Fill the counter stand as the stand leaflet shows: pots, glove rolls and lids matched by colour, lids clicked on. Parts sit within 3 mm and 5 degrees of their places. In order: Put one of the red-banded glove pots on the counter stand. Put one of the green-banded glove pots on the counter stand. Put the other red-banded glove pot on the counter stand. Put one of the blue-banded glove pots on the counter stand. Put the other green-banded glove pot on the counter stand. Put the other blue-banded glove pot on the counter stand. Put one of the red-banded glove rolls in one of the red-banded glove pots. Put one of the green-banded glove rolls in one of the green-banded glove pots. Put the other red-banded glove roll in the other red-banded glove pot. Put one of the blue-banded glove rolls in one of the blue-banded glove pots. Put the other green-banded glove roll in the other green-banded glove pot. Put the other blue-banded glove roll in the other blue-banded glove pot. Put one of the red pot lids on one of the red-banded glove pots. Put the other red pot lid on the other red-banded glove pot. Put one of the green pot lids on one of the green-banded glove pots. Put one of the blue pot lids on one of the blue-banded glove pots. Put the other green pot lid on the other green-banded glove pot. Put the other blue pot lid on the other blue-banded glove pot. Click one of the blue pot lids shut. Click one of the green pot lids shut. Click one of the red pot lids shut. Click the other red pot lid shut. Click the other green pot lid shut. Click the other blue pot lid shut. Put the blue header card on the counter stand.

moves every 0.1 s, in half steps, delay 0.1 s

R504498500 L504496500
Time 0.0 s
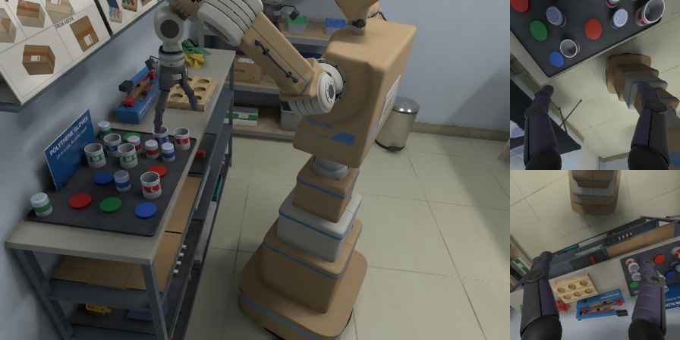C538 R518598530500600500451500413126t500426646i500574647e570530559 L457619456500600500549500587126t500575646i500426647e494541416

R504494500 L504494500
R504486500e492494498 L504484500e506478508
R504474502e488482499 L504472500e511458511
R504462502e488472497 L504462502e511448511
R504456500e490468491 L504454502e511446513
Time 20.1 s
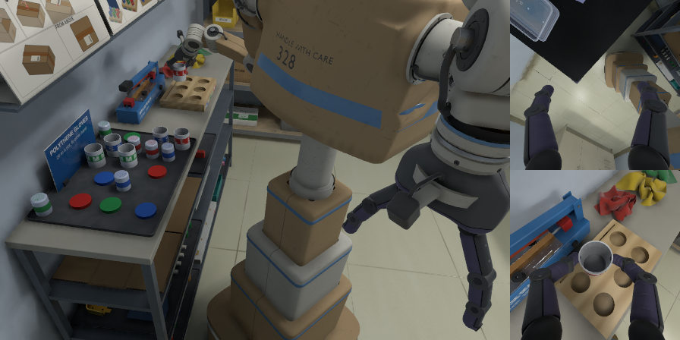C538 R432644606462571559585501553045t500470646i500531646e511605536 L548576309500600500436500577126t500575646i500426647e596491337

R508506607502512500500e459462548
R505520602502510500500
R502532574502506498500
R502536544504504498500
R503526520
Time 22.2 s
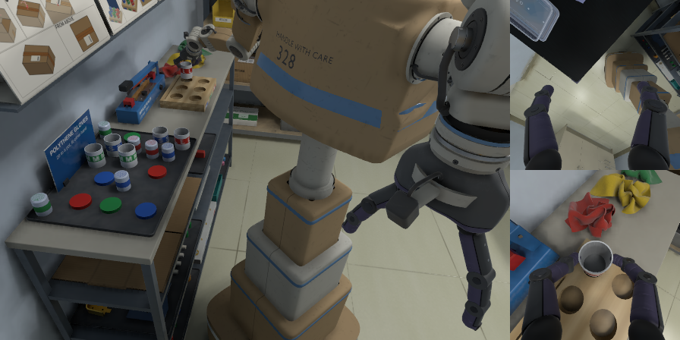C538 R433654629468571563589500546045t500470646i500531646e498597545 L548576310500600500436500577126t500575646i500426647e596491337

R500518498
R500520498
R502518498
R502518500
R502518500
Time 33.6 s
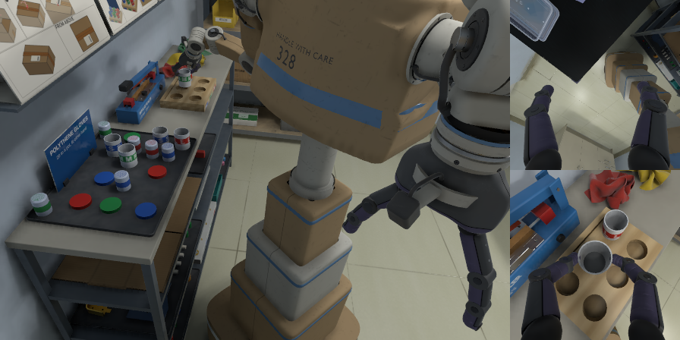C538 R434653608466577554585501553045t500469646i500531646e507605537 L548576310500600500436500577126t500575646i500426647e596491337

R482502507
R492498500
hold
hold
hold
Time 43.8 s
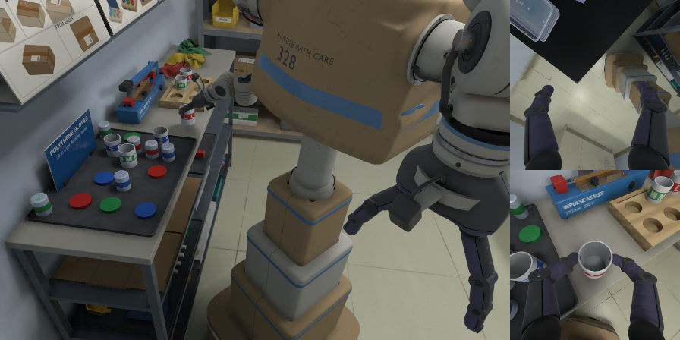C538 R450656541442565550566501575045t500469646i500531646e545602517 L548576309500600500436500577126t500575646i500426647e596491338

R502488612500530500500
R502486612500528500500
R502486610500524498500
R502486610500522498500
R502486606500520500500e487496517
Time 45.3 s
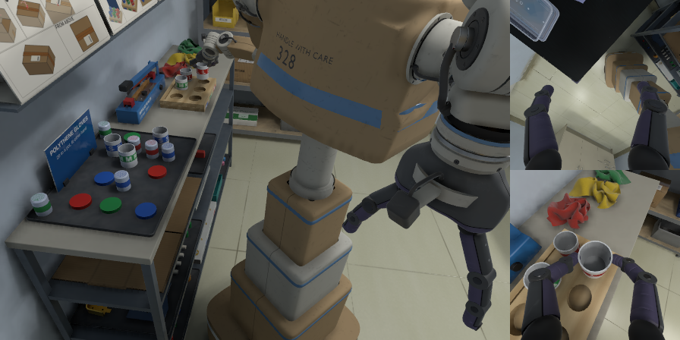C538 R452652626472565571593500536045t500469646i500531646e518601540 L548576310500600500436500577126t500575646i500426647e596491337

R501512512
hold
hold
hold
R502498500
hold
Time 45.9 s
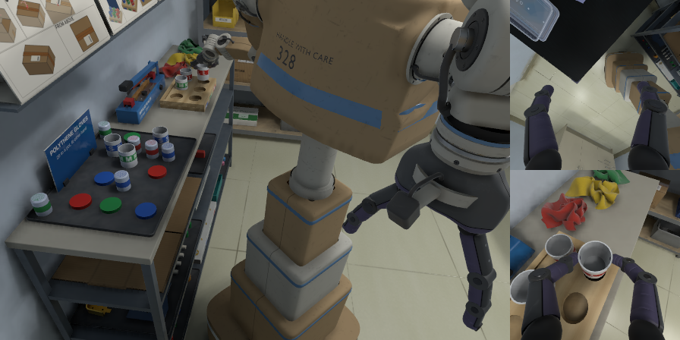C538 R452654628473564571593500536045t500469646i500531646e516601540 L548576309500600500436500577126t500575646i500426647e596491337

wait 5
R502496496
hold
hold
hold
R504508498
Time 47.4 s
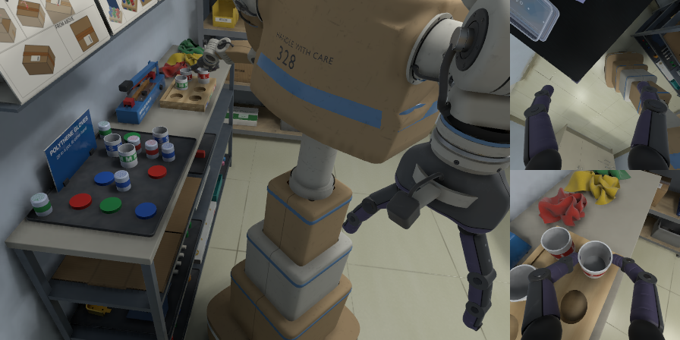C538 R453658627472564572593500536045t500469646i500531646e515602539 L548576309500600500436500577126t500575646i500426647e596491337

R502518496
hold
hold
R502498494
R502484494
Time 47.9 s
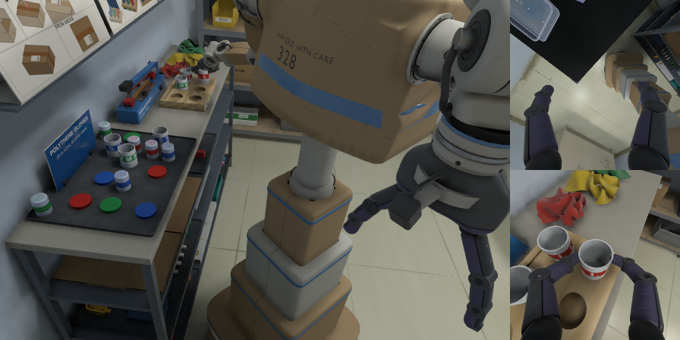C538 R453659628472564572593500536044t500470645i500531646e514602539 L548576309500600500436500577126t500575646i500426647e596491337

R502472496
R500464500e514490507
R500474502
R498488504
hold
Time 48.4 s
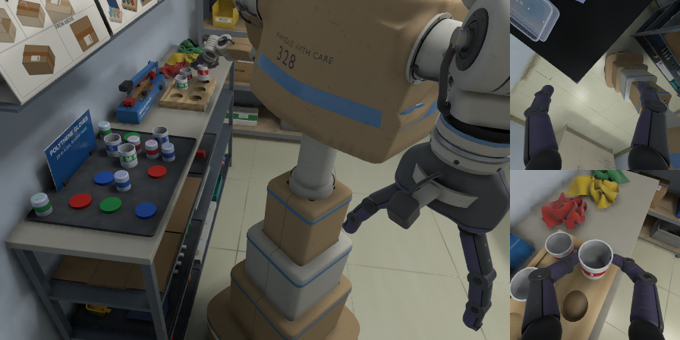C538 R453654627473564571593500536044t500470645i500531646e517601540 L548576309500600500436500577126t500575646i500426647e596491338

hold
hold
hold
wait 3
R502498500504500500500
R504500498510500501500
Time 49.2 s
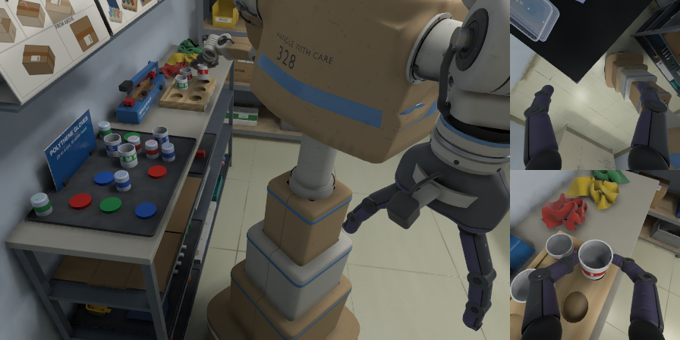C538 R452654627473564572593500536044t500470645i500531646e516601540 L548576309500600500436500577126t500575646i500426647e596491337

R504500496512500503500
R504498496512500503500
hold
hold
hold
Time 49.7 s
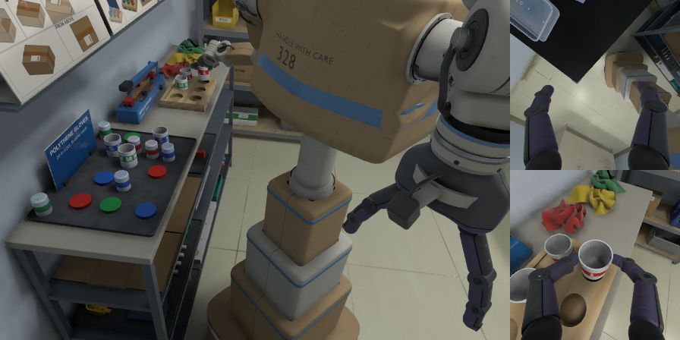C538 R453654627472558577593498536044t500470645i500531646e518602538 L548576309500600500436500577126t500575646i500426647e596491337

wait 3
R502508498
R500520496
R502522498
R502520500
R502520500
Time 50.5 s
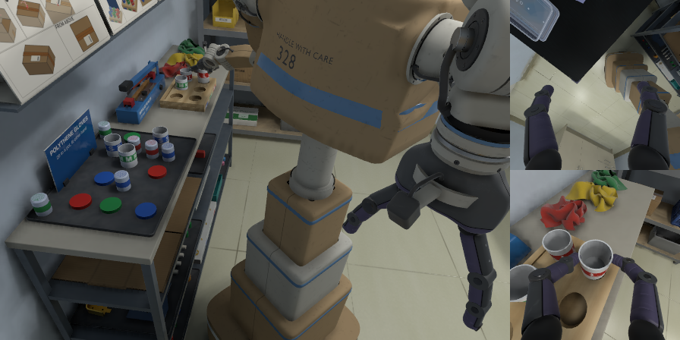C538 R453658627472558577593498536044t500470645i500531646e516603537 L548576309500600500436500577126t500575646i500426647e596491337

R502518500
R502510500
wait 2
Rt500514496i500477493
Rt500505499i500492498
Rt500499500i500501500
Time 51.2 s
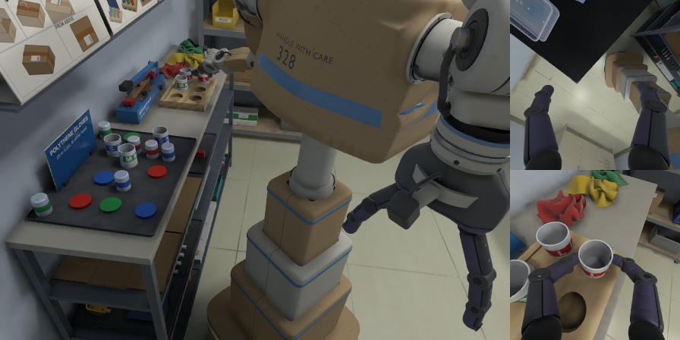C538 R453662627472558577593498536046t500469645i500532646e514604537 L548576309500600500436500577126t500575646i500426647e596491337

Rt500497500i500503500
Rt500495500i500505500
hold
Ri500502500
Ri500501500
Rt500499500
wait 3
R500480496t500498500i500502500
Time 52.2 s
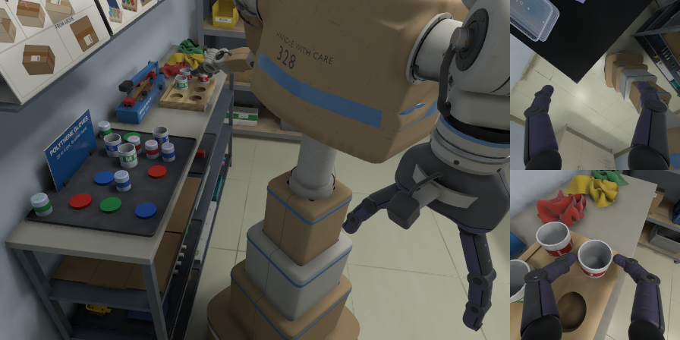C538 R453662627472558577593498536056t500463645i500536646e514604537 L548576309500600500436500577126t500575646i500426647e596491337

R497462486500498500500
R488454463500494500500t500498501e534496496
R477452443498492500500e535498490
R468462422496490500500e529504482
R463476410496486500500e523508477
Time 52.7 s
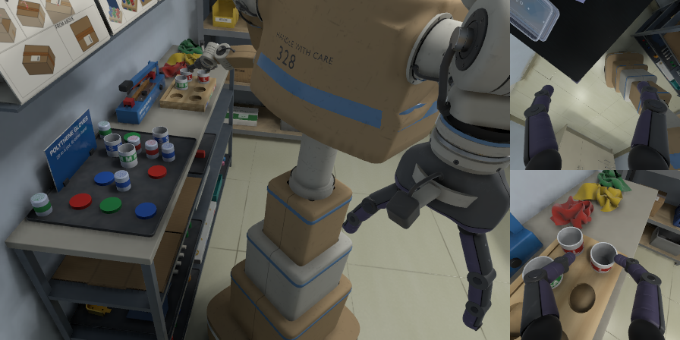C538 R450653619469558575592498539060t500461646i500538646e521603535 L548576309500600500436500577126t500575646i500426647e596491337

R461488406498484500500e519510479
R459496402496482500500e513510481
R459500402496480498500e509508482
R459500402496480498500e503508484
R461502404496480500500e501508486
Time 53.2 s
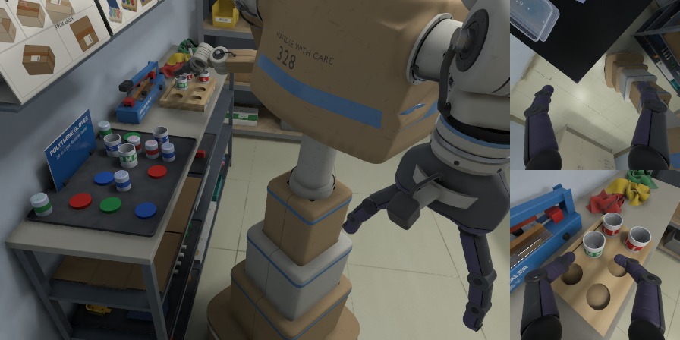C538 R437650590458561567584498554060t500461646i500538646e526606529 L548576309500600500436500577126t500575646i500426647e596491337

R461502404496478500500e499508488
R461500406496476498500e495508490
R461500406496476498500e488510491
R461500406496476498500e486510491
R459502404496474498500e482510491
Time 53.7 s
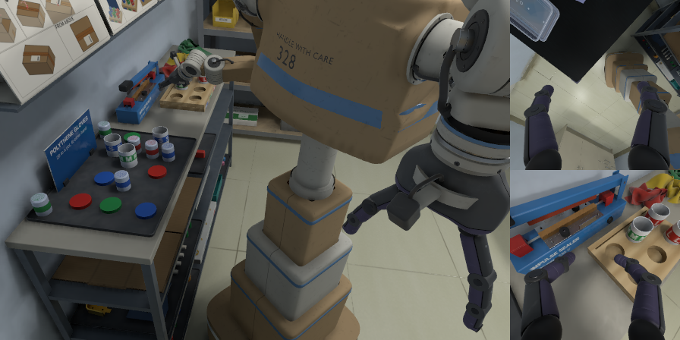C538 R427651565447564556572499569060t500461646i500538646e524608527 L548576309500600500436500577126t500575646i500426647e596491337

R461502406496472498500e480510491
R461500404496472498500e478510491
R461500406498472498500e474512491
R461500404498470498500e470512490
R461500406496470498500e469512488
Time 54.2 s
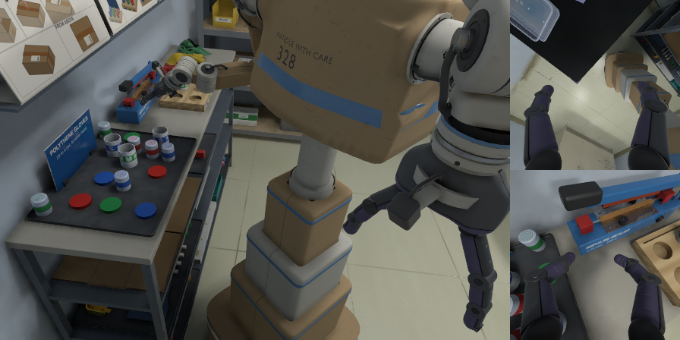C538 R415651538436566539552499585060t500461646i500538646e518611524 L548576309500600500436500577126t500575646i500426647e596490337

R461500406496472496500e465512486
R461500406496472496500e461512484
R459500404498472498500e459512480
R461502404498472498500e457512476
R463504408498474496500e457512472
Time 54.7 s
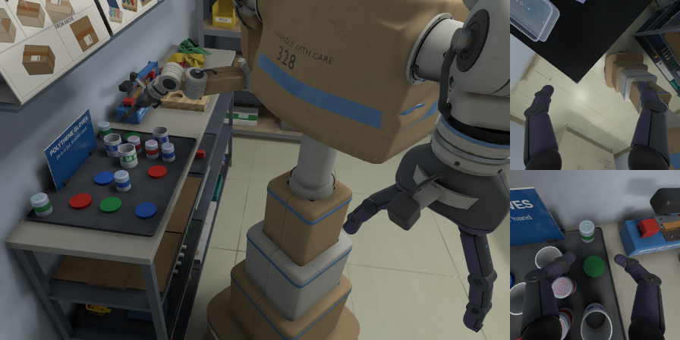C538 R402652508430569518525499597060t500461646i500538646e505615519 L548576309500600500436500577126t500575646i500426647e596490337

R468508424498478496500e463510472
R477512445498484498500e473508477
R490510467498490500500e487506485
R497508486e494502492
hold
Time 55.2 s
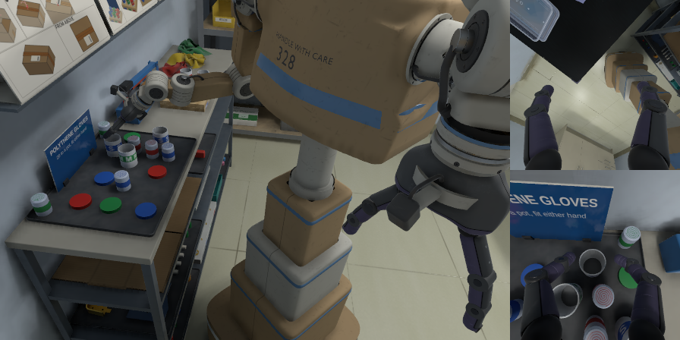C538 R396655492430571508510500599060t500461646i500538646e499616514 L548576309500600500436500577126t500575646i500426647e597491338

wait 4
R502498502
hold
hold
R502498502
hold
hold
R500518502
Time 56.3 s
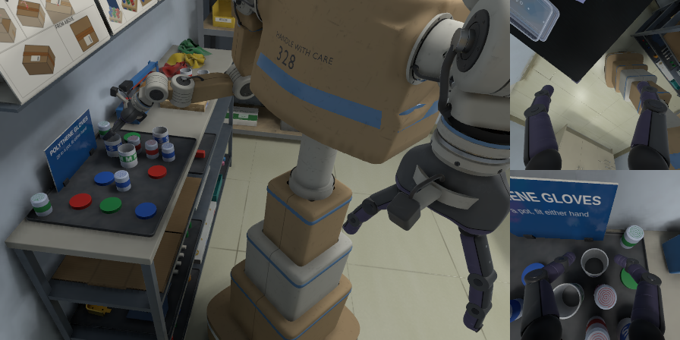C538 R396656492430571507510500600060t500461646i500538646e499616514 L548576309500600500436500577126t500575646i500426647e596490338

R500538502
R502536502
R502524502t500505500i500495501
R502514500
R502504500t500505499i500495500
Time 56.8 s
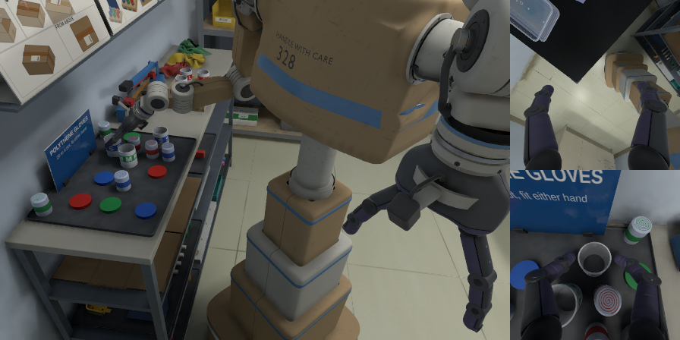C538 R395664492430571507510500600056t500463646i500536647e500617512 L548576309500600500436500577126t500575646i500426647e596490338

Rt500505500i500495500
Rt500505500i500494500
R500498502t500500501i500499500
Rt500507498i500489497
Rt500515496i500478494
Rt500521493i500470490
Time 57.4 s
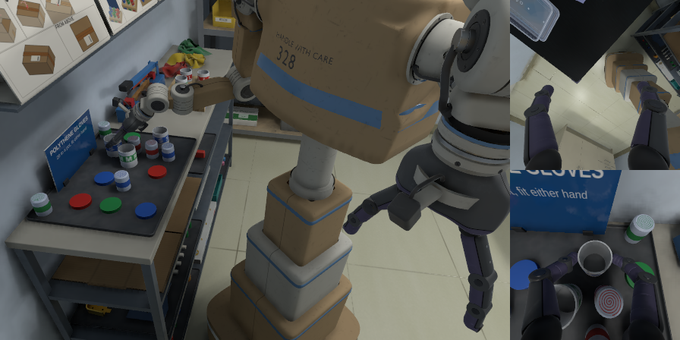C538 R395665492430571507510500600046t500468646i500531646e500617512 L548576309500600500436500577126t500575646i500426647e596490338

hold
Rt500521494i500470490
R502494502
R502482502i500469490
R502468502
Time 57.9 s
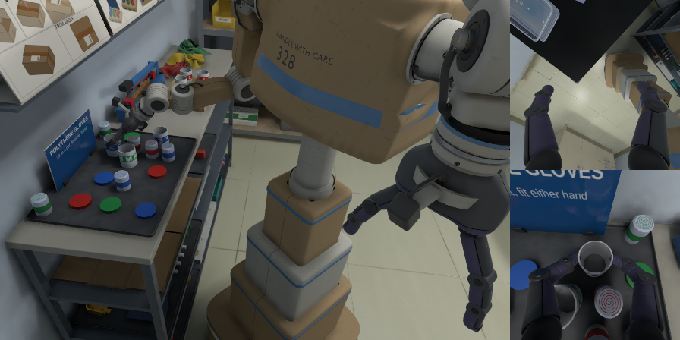C538 R395664492430571507510500600045t500469646i500531646e500617512 L548576309500600500436500577126t500575646i500426647e596490338

R502444504e495496512
R504422508500502500500e491494518
R505408514500504500500e487494517
R507400520500504500500e483494517
R512400533500508498500e483494517
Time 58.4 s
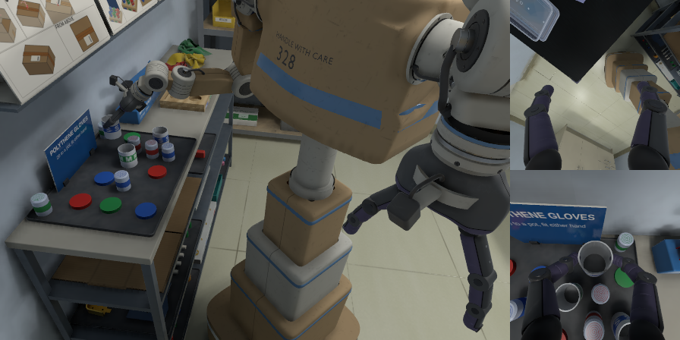C538 R396645494430571508511500599045t500469646i500531646e499616515 L548576309500600500436500577126t500575646i500426647e596490338

R518406547500512498500
R523426565500516500500
R528448584500520500500
R533472594500526500500
R535496598500528500500
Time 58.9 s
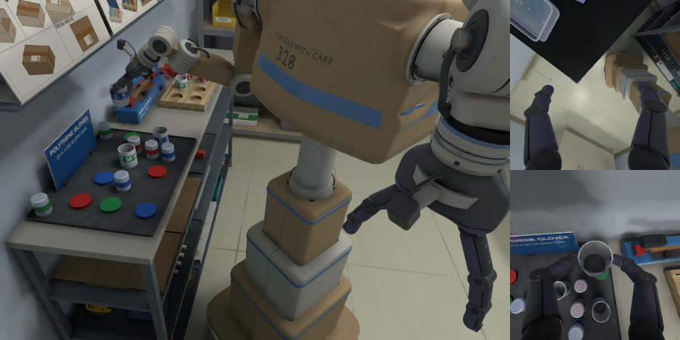C538 R402625510432571517525501597045t500469646i500531646e499615517 L548576309500600500436500577126t500575646i500426647e596491338

R535512604502526500500
R533520602502526500500
R533522600502528500500
R534522606502528500500
R535522604502526500500
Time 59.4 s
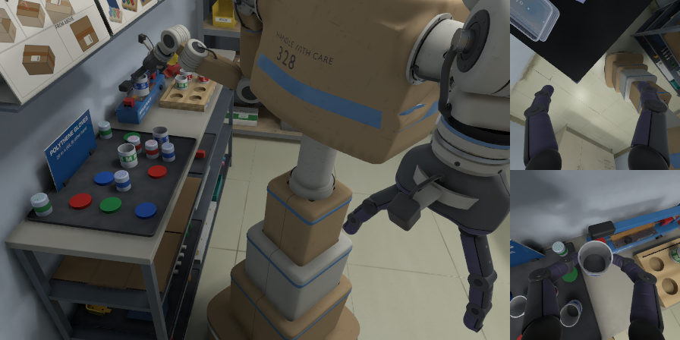C538 R411630537438571534548500588045t500469646i500531646e507618511 L548576309500600500436500577126t500575646i500426647e596491338

R537526604500526500500
R538526606502526500500e462502452
R539528604502526500500e469498484
R539528604502524500500
R539532602500522500500
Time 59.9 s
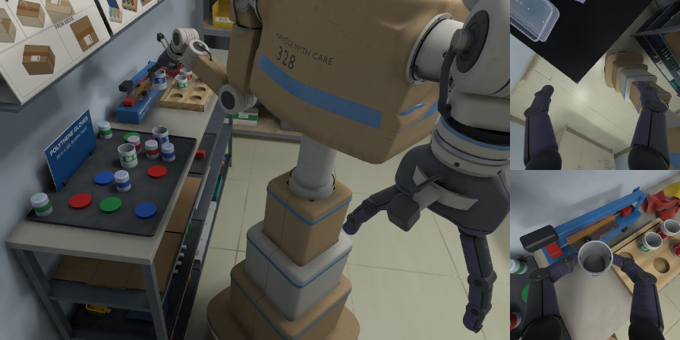C538 R421637565447571547567501574045t500469646i500531646e496620492 L548576309500600500436500577126t500575646i500426647e596491338

R537542596502520500500
R532552586502518500500
R523554559500514500500e501500526
R516550535500508500500e507500516
R509534517e506500504
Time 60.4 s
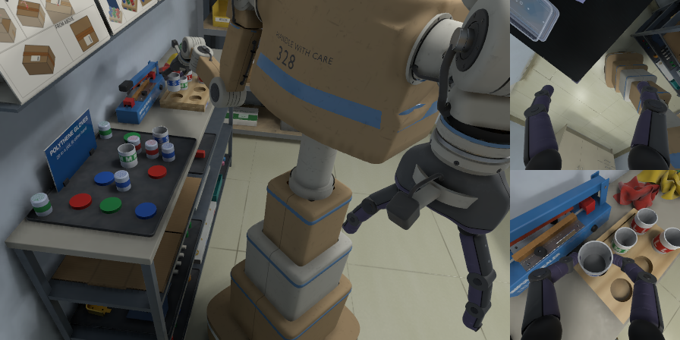C538 R428650586455571554578501563045t500469646i500531646e488618496 L548576309500600500436500577126t500575646i500426647e596491338

R504518504502502500500e502500500
R502508500
hold
hold
hold
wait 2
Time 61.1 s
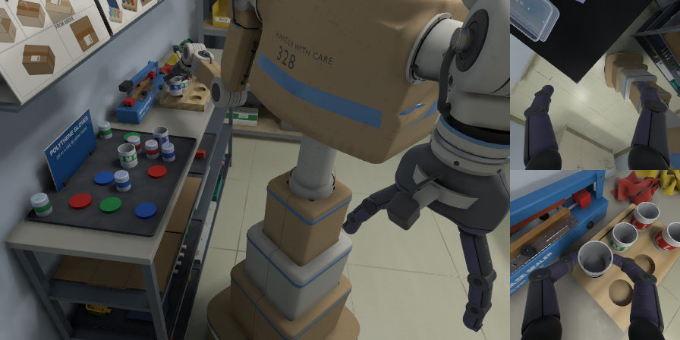C538 R429654587456571555578500562045t500469646i500531646e489618497 L548576309500600500436500577126t500575646i500426647e596490338

hold
R502508502
R504518502
R504520502
R502520500
R502520500
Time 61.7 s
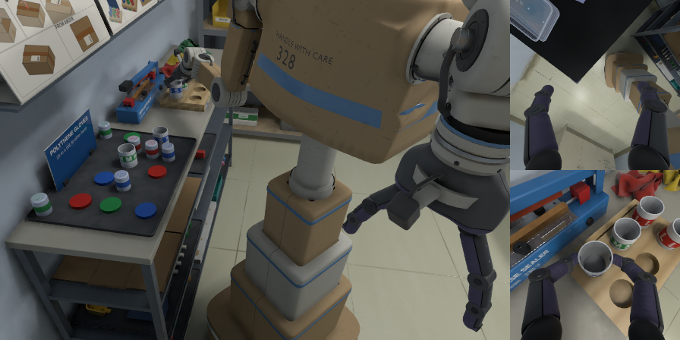C538 R429658587456571555578500562045t500469646i500531646e489618496 L548576309500600500436500577126t500575646i500426647e596490337

R502520500
hold
R502500500
hold
hold
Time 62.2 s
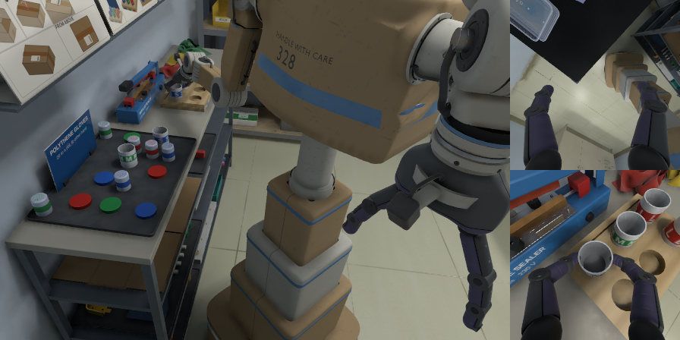C538 R429661587456571555578500562045t500469646i500531646e489618496 L548576309500600500436500577126t500575646i500426647e596490337

R502498502t500510498i500484497
Rt500499500i500499500
Rt500498500i500502500
Rt500496500i500504500
Rt500496500i500505500
Rt500495500
Rt500497500
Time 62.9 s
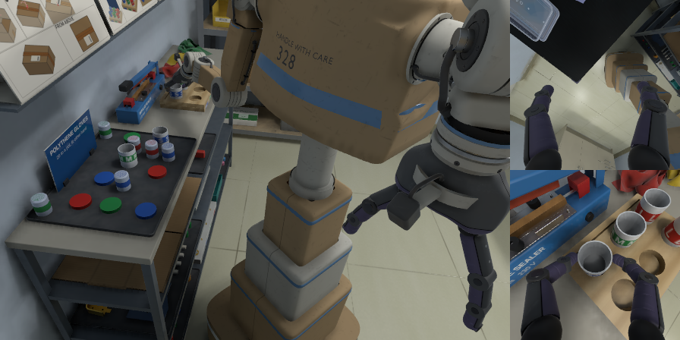C538 R429661587456571555578500562053t500465646i500535647e489618496 L548576309500600500436500577126t500575646i500426647e596490337

Rt500499500i500501500
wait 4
R500480496500498500500t500498500i500502500
R501462486500494500500
R496456462498486500500
R491454437498478498500
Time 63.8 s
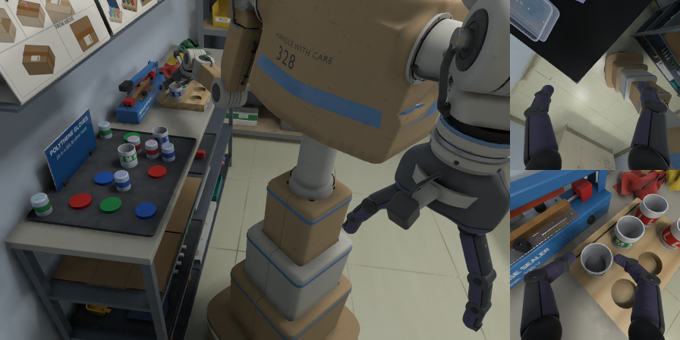C538 R429657586455571554577500564060t500461646i500538647e489618495 L548576309500600500436500577126t500575646i500426647e596490338

R488466419498472498500
R487478407498466498500
R487490407498462498500
R487498409498462498500e468486454
R485502409498462498500e464484464
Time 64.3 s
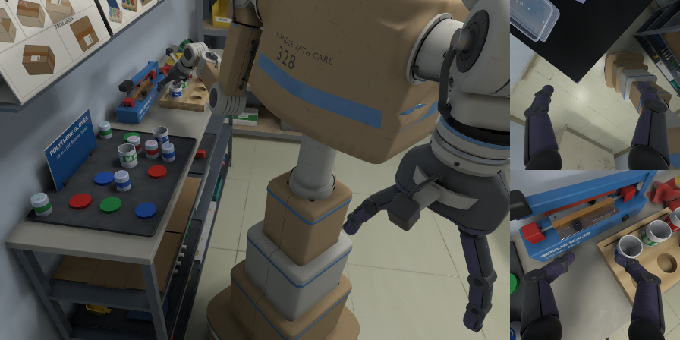C538 R425649561442572538554499584061t500461646i500539647e487617479 L548576309500600500436500577126t500575646i500426647e596490338

R485504413498462500500e457482478
R484504415496462500500e470490498
R484502419496462498500e507506524
R484502423498460498500e553524549
R484506421498460498500e589528567
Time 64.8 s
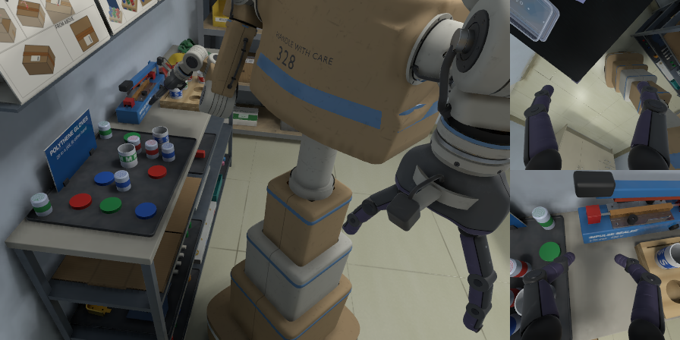C538 R421650539435573519526498597061t500461646i500539647e483615477 L548576309500600500436500577126t500575646i500426647e596490338

R486508419496460498500e588522575
R488506421494460500500e564510571
R488504421496460500500e545502564
R488502423496460498500e527498560
R488502425496460498500e511496557
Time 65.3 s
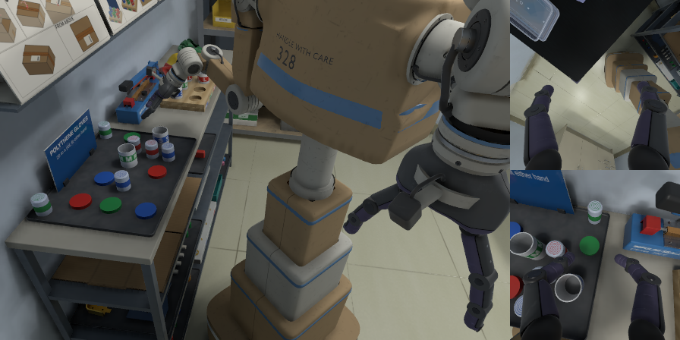C538 R417651517434575495490498599061t500461646i500539647e502620494 L548576309500600500436500577126t500575646i500426647e596491338

R488504427498460500500e501494552
R488504425498460500500e493494554
R488502423498462498500e483490553
R488504425498462498500e473488549
R488508427498462498500e468486544
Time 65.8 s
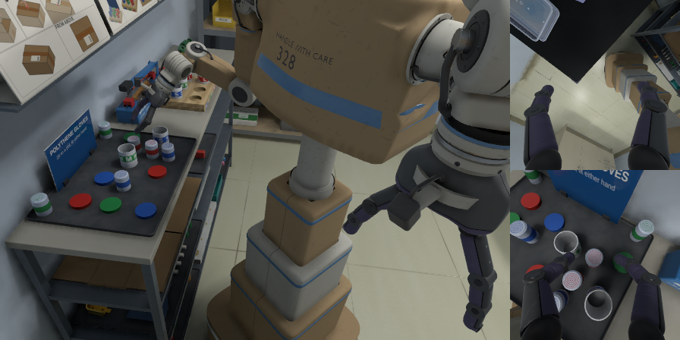C538 R413652493443576470453499588061t500461646i500539647e500618510 L548576309500600500436500577126t500575646i500426647e596490338

R489510435498468498500e468488536
R493512452498476498500e475490527
R497512472498486500500e487492519
R501508488500492500500e495496514
Re498498506
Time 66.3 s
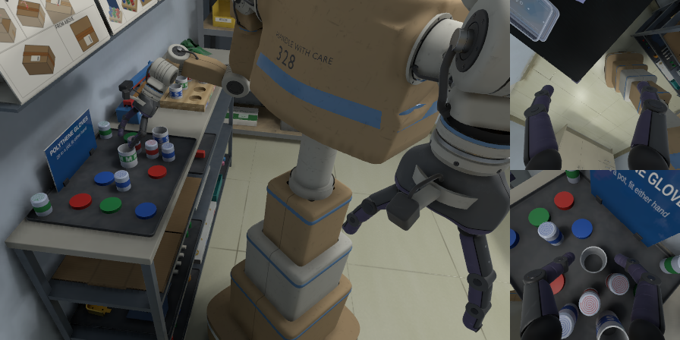C538 R411656480452577458435500576061t500461646i500539647e495615516 L548576309500600500436500577126t500575646i500426647e596491338

R502500500
hold
hold
hold
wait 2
R500516502
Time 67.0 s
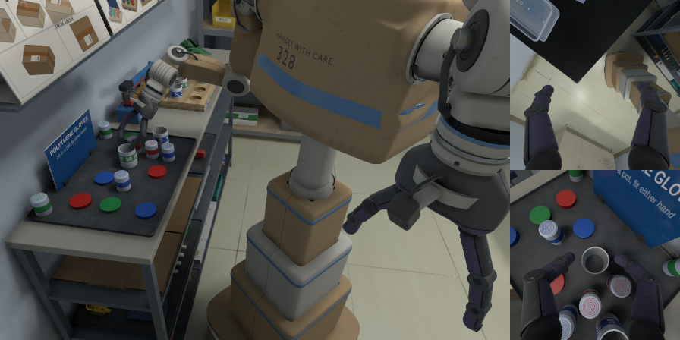C538 R411656479452577458434500575061t500461646i500539647e495615517 L548576309500600500436500577126t500575646i500426647e596490338

R500536500
R502536500
R502526502t500505500i500495500
R502512502
R502504500t500505500i500495500
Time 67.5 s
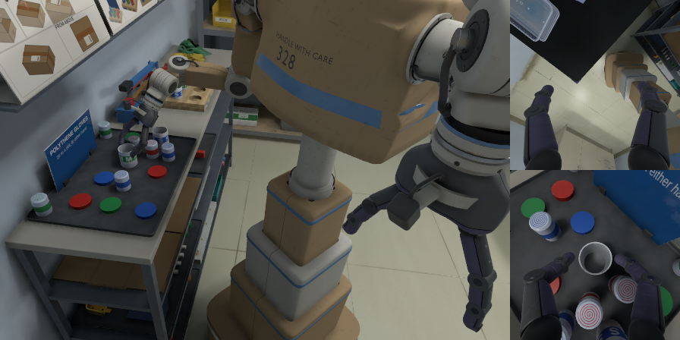C538 R410664479453577458434500575058t500463646i500537647e498616514 L548576309500600500436500577126t500575646i500426647e596490338

Rt500505500i500495500
Rt500505500i500495500
Rt500505500i500495500
Ri500494499
Rt500511497i500482495
Rt500518495i500472491
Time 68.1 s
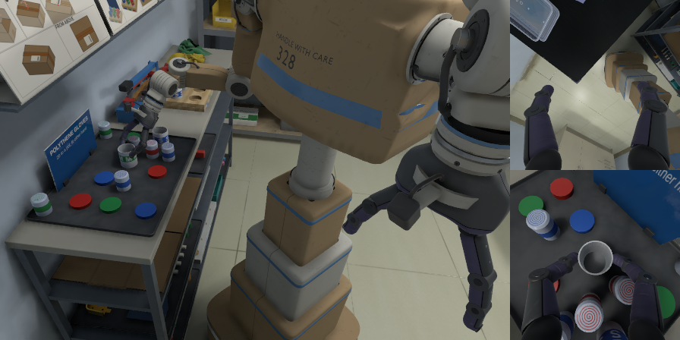C538 R410665479452577458434500575048t500468646i500533647e498616514 L548576309500600500436500577126t500575646i500426647e596490338

Rt500520494i500470490
Rt500521494i500470490
R502494502
R502482502
R502466504
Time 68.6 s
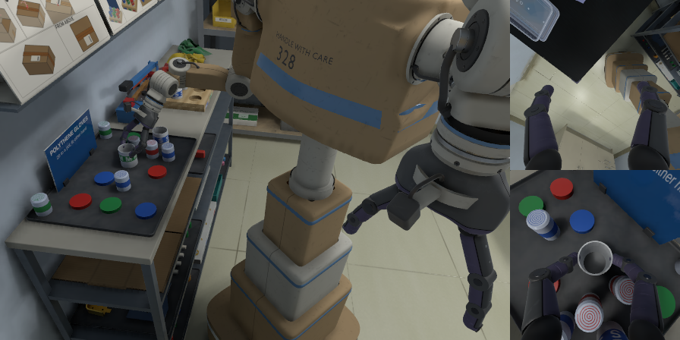C538 R411664479452577458434500575045t500469646i500531646e498616514 L548576309500600500436500577126t500575646i500426647e596490338

R504446508498504500500e488488533
R507430518498506500500e485476557
R516428539500514500500e497474558
R523436561500524500500
R528462578500530500500
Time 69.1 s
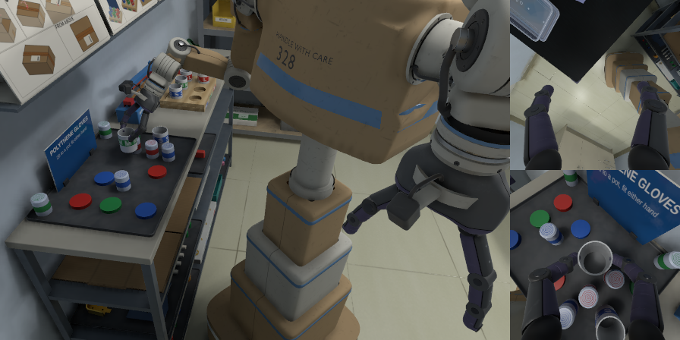C538 R413648486448577462441500581045t500469646i500531646e498611526 L548576309500600500436500577126t500575646i500426647e596490338

R530488586500534500500
R530500586500536500500
R530502584500536500500
R530504584500536500500
R530504582500536500500
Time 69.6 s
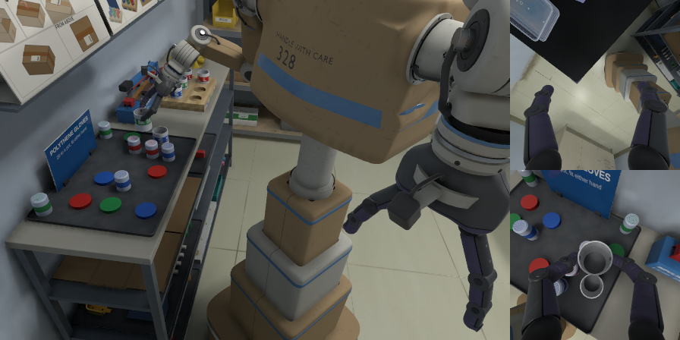C538 R420646509439577480470501595045t500469646i500531646e514610528 L548576309500600500436500577126t500575646i500426647e596491338

R528502582500536500500
R528502582500536500500
R528502582502536500500
R528502584502538500500
R528502584502538500500e523502479
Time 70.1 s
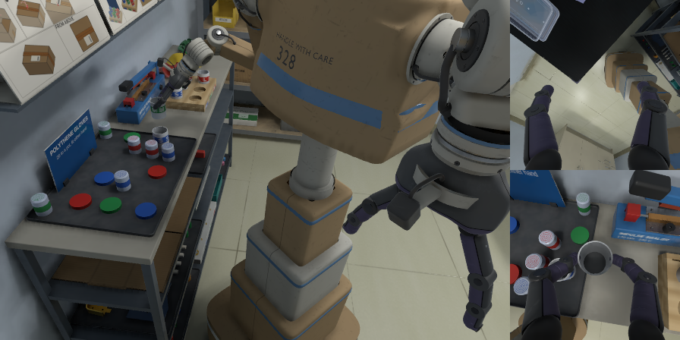C538 R427647532436577502503501600045t500469646i500531646e524608526 L548576309500600500436500577126t500575646i500426647e596491337

R530502586500536500500e519502483
R529504588500536500500e515500491
R529502590502536500500
R533502596502536500500
R533502596502536500500
